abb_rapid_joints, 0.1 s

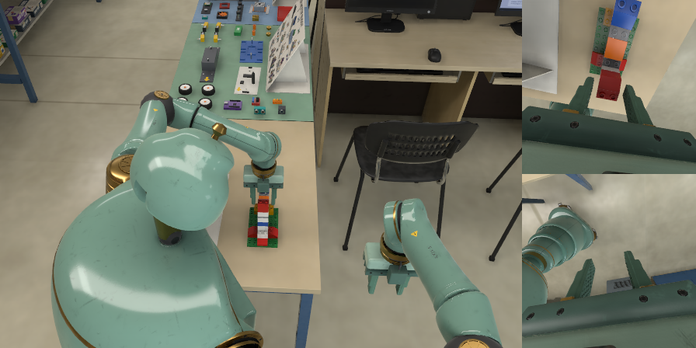R joints 116 35 -108 109 -104 97 -17, 424 -144 347, 0 -1 -100, 84 -54 1, 47. L joints 80 65 -97 108 104 -88 -51, 412 336 167, 0 0 -100, 85 -53 0, 47. Torso joints 422. Base. Camera -77 -487 1213, 36 62 -70, 87 -50 0
T_ROB_R: MoveAbsJ [115.9,35.0,-107.9,108.8,-103.8,96.8,-17.4], vmax, fine, tool0;
T_ROB_R: g_MoveTo 46.8;
T_ROB_L: MoveAbsJ [80.0,64.5,-96.9,107.8,103.6,-87.6,-51.1], vmax, fine, tool0;
T_ROB_L: g_MoveTo 46.5;
Set_torso [422.4];
Set_base [0.0,0.0,0.0];

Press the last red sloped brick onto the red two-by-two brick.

T_ROB_R: MoveAbsJ [115.9,35.1,-107.9,108.8,-103.8,96.8,-17.4], vmax, fine, tool0;
T_ROB_L: MoveAbsJ [81.2,65.2,-96.5,108.8,105.1,-89.2,-50.5], vmax, fine, tool0;
